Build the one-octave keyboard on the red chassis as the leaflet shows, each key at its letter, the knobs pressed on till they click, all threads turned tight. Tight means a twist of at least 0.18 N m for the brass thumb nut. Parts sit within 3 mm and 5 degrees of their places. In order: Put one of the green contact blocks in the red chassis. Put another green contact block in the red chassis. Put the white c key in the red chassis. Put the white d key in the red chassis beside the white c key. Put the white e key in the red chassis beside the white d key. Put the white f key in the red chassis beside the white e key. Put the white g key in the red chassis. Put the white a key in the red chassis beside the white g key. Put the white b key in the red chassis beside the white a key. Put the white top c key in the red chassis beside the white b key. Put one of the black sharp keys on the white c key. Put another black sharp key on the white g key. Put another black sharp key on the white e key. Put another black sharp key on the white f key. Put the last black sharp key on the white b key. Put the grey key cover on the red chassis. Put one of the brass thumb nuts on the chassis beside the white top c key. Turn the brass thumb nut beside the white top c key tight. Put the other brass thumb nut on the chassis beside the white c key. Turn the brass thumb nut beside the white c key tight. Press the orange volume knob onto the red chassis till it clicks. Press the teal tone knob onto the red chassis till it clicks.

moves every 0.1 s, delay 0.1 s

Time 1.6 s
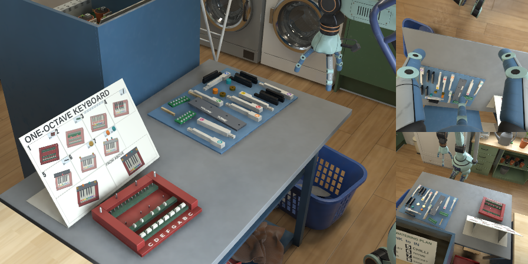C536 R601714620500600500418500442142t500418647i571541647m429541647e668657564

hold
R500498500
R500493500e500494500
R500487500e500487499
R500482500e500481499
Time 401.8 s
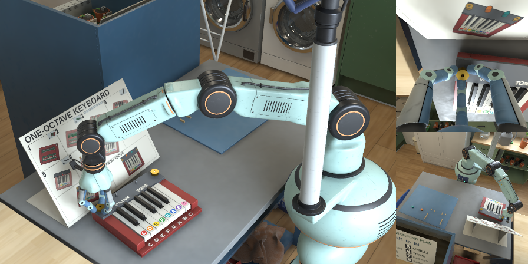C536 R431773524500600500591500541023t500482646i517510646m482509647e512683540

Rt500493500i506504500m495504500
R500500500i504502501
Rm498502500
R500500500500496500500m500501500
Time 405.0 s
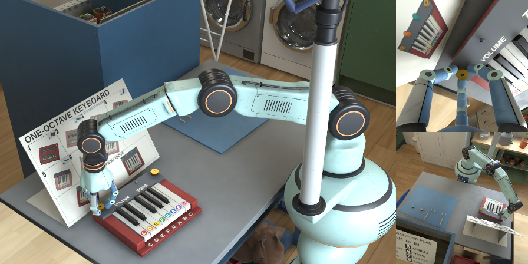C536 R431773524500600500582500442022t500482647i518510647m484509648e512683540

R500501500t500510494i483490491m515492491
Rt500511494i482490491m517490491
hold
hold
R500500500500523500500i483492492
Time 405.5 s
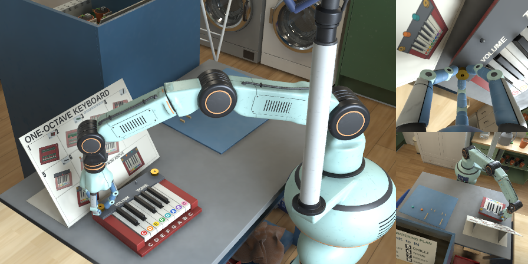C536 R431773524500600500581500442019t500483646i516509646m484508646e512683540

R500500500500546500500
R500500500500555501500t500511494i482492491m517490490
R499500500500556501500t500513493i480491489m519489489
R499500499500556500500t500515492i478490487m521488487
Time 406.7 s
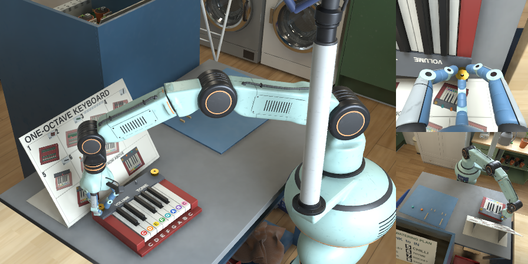C536 R431774524500600501402500479019t500483646i516508646m485508646e512683539

R498500500499556501500
R499500500500556500500i476494488m521487487
R499500500500552500500
R499500500500532501500
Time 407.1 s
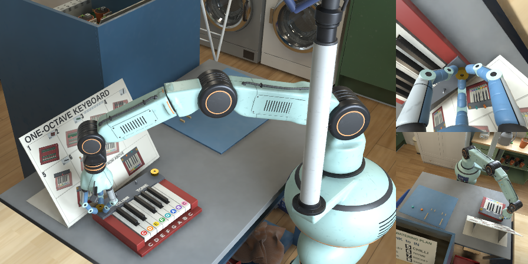C536 R431774524500600501419500558019t500483646i516507646m485509646e512684539

R499500501i475496487m520485486
R499500501500502500500
hold
Ri474497487m519483486
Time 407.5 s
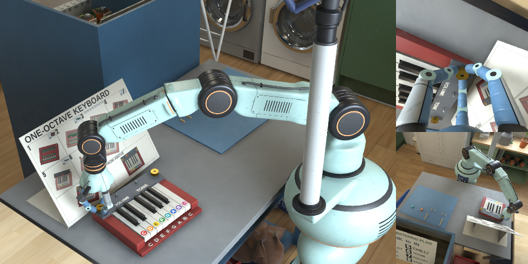C536 R431774524500600501431500573019t500483646i516506646m486510646e512683539

R499500501500504500500t500519490i471495484m523481483
R499500501500522500500t500522487i466492479m527479478
R499500501500538500500t500523486i466492478m528478476
R499500501500530500500
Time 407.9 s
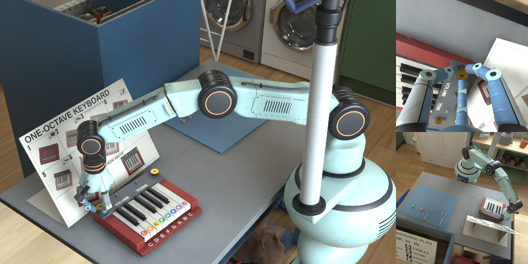C536 R431774524500600501448500585018t500483646i516506646m485510646e512684539

Ri465493478
R499500501500503501500m526475476
Ri470487479m525475477
Ri473484480
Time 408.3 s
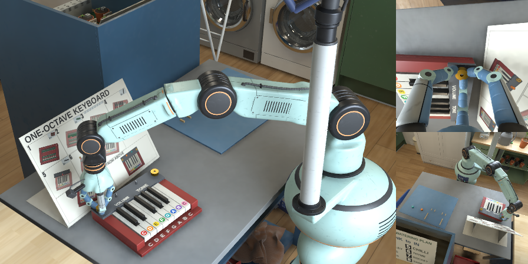C536 R431774524500600501465499594018t500483646i510513646m487510646e512683539

R499500500500500500500t500518491i479487487m522484485
Rt500507497i492496496m507493496
Rt500499500i500501500m499501500
Rt500497500i502502500m497501500
R499500500t500495500i504503500m496502500
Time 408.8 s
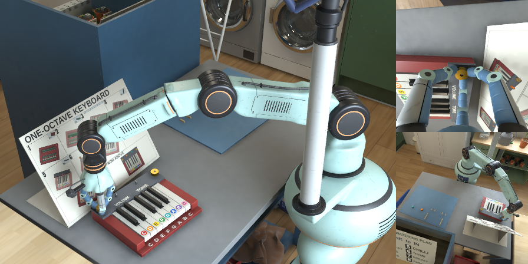C536 R431774524500600500465500594021t500481646i512513646m485512646e512683539

Rt500493500i509502500m493502500
Ri509500500m493501500
Rt500497500i506499500m495500500
Ri503498500m498500500
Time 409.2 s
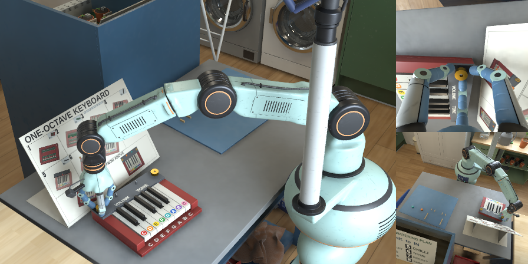C536 R431774524500600501465499594035t500474646i520515646m479513646e512683539

R500497500
R500494500
R501488500
R502484501
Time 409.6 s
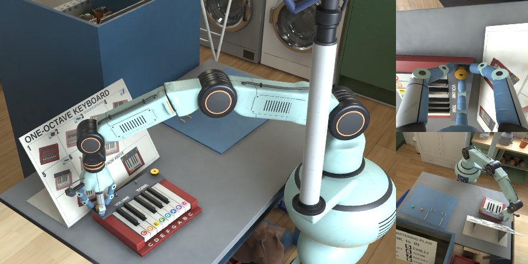C536 R431772524500600501465499594036t500474646i522513646m478513646e513682540

R506486507
R512491516
R522496528
R530498540
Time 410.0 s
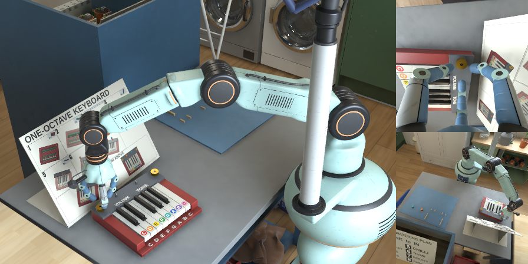C536 R434767529500600501465499594036t500474646i522513646m478513646e516670544

R535500547
R536500549
R536500549500501499500
R535500550
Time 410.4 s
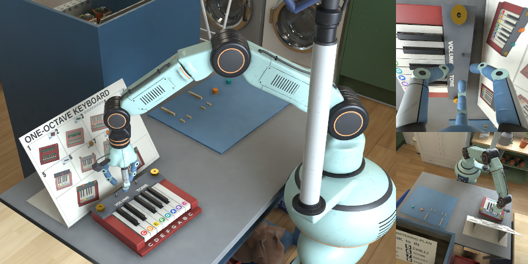C536 R449767549499600500465500594036t500474646i522513646m478513646e524654555

R534500551
R533500551
R533500552
R532500553
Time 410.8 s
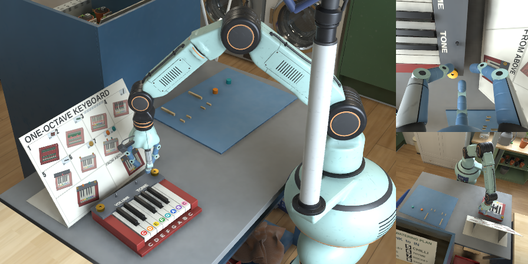C536 R464767571499600500466500594036t500474646i522513646m478513646e532646567

R531500552
R530500553
R528500553
R528500555
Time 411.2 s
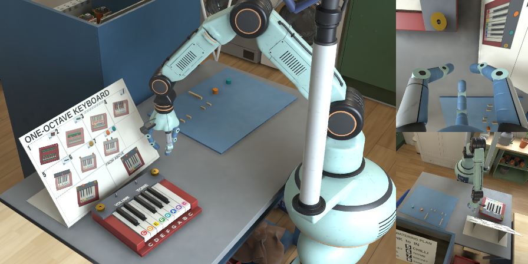C536 R478767594499600500466500594036t500474646i522513646m478513646e539642578

R527500555
R527500556500501500500
R525500555
R524500556
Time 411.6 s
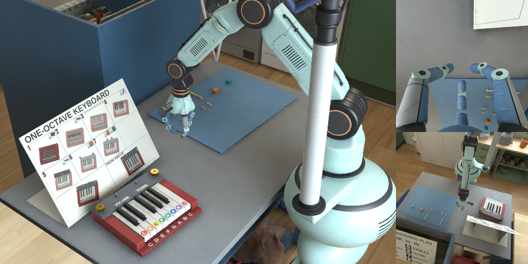C536 R490767618499600499467501594036t500474646i522513646m478513646e545642590

R523500556
R523499557
R522500557
R522500558
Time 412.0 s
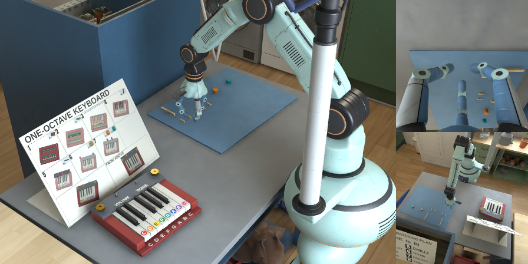C536 R500767643499600499467501594036t500474646i522513646m478513646e550646602

R520500558
R519500557501501499500
R518500558
R517500558
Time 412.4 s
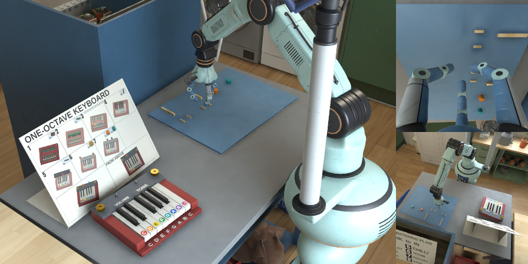C536 R509767668500600499467501594036t500474646i522513646m478513646e554654615

R516501558
R515504559
R513513556
R511522550
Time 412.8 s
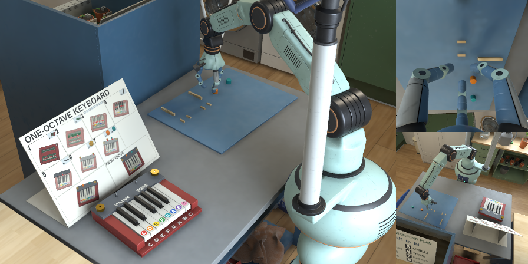C536 R516768693500600499467501594036t500474646i522513646m478513646e557672628

R508528536
R504528520
R501520509
R500511503
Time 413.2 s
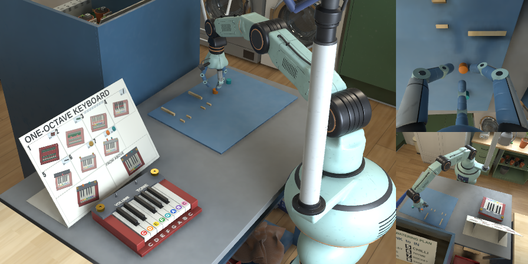C536 R519779706500600499467501594036t500474646i522513646m478513646e558690634

hold
hold
R499500500
hold
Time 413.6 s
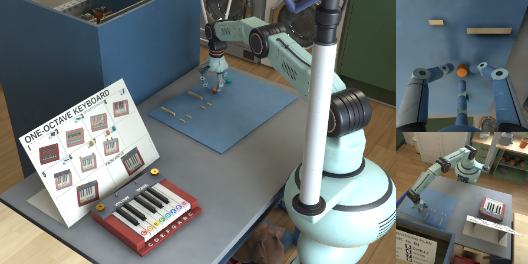C536 R519781707500600500467500595036t500474646i522513646m478513646e558691634

hold
R500503500
R500505500
R501505500499500500500
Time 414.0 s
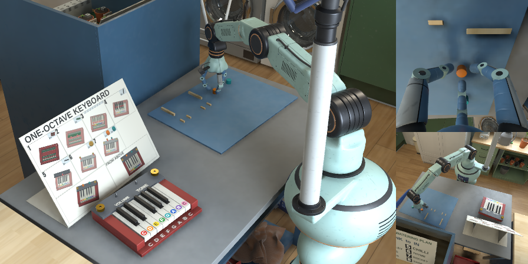C536 R519782707500600500467500595036t500474646i522513646m478513646e558692634

R501505500
hold
hold
Rt500504500i497498500m504498500
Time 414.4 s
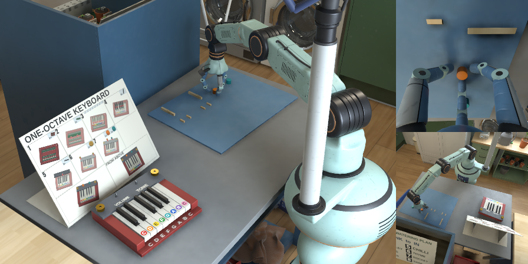C536 R519783707500600499467501594036t500474646i522513646m478513646e558693635

hold
Rt500504500m504498500
Rt500504500i497498500m504497500
Rt500504500i497498500
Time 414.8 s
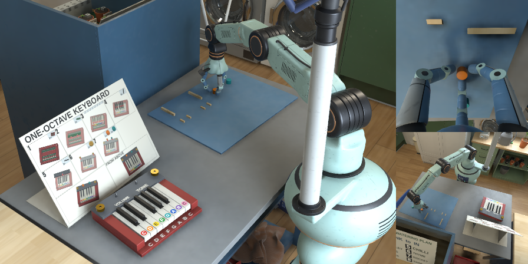C536 R519783707500600499467501594027t500479646i519511646m482511646e558693635

Rt500504500i497498500m504497500
Rt500504500i497498500m504498500
Rt500504500i497498500m504498500
Rt500499500i499499500m500501500
Rt500508496i489494494m511493493
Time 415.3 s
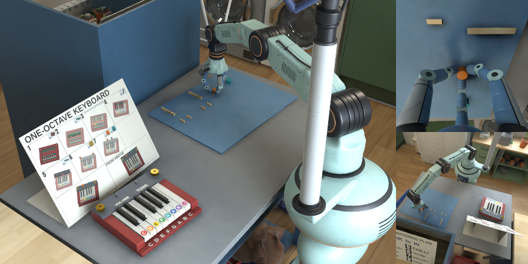C536 R519783707500600499467501594019t500483647i516509647m485509647e558693635

Rt500517491i478487486m523487485
Rt500519490i477487485m523486484
Rt500516491i480489487m520488487
R500497500i481489488
